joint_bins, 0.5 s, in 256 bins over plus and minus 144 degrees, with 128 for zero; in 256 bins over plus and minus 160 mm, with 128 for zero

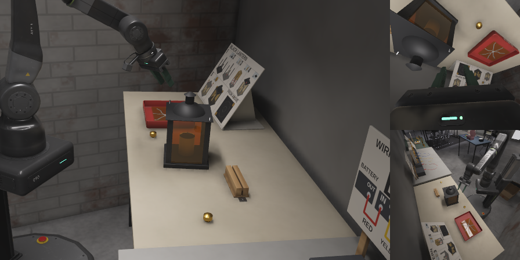R joints -51 15 103 5 28 -22, 405 335 255, 32 46 -83, -91 40 -13, 42. Torso joints 430. Base. Camera 1028 -965 738, -33 85 -42, 92 39 8

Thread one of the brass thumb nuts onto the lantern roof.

120 139 126 125 133 111 98 128 128 128 128
